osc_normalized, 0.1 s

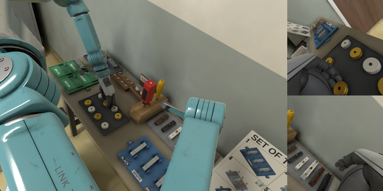R 405 -441 263, 0 0 -100, 100 0 0, 96, tips 15 -12 123, 21 106 124, 4 106 125. L 389 -8 20, 0 0 -100, -1 100 0, 25, tips 15 -26 125, 24 -67 126, 7 -66 125. Base. Camera 42 -502 706, 56 44 -71, 73 -66 17

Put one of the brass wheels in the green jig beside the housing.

[0.000, 0.000, 0.000, 0.000, 0.000, 0.000, -1.00, 0.000, 0.000, 0.000, 0.000, 0.000, 0.000, 0.000, 0.000, 0.000, 0.000, 0.034, 0.051, 0.000, 0.000, 0.000, 0.79, 0.000, 0.000, 0.000, 0.000, 0.000, 0.000, 0.000, 0.000, 0.000, 0.000, 0.000, 0.000]
